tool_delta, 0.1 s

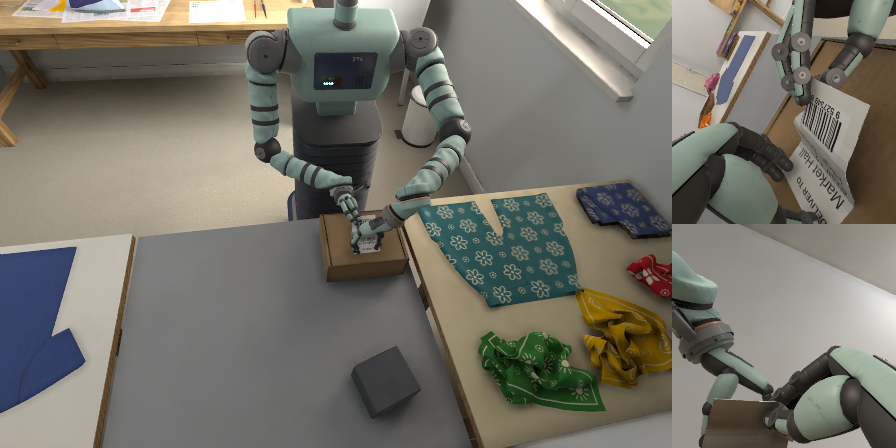R 114 794 603, 45 11 -89, -47 -81 -34, 0, tips 13 36 104, 18 44 106, 3 45 104. L 140 820 529, 3 98 -21, 99 0 14, 40, tips 13 -13 105, 18 -66 105, 3 -66 105. Base. Camera 1704, 5 80 59, 100 -6 0

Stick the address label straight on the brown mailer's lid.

R500500500500500500501t500498500i500501500m500500500 L501500502499500500499t500499500i501500500m499500500 B500500500
